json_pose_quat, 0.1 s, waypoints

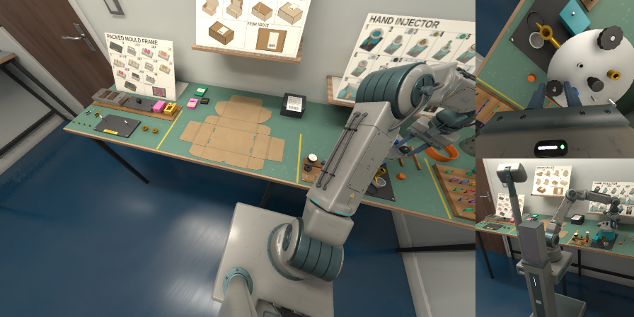R 506 -370 131, 1 0 -100, 65 76 1, 37. Base. Camera -10 168 635, 51 14 -85, 26 -97 0
{"arm": {"position": [0.506, -0.370, 0.131], "rotation": [0.002, 0.348, 0.938, 0.002], "gripper": 0.037}, "base": [0.000, 0.000, 0.000]}

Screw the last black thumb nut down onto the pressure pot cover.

{"arm": {"position": [0.505, -0.365, 0.166], "rotation": [0.002, 0.342, 0.940, 0.003]}, "base": [0.000, 0.000, 0.001]}
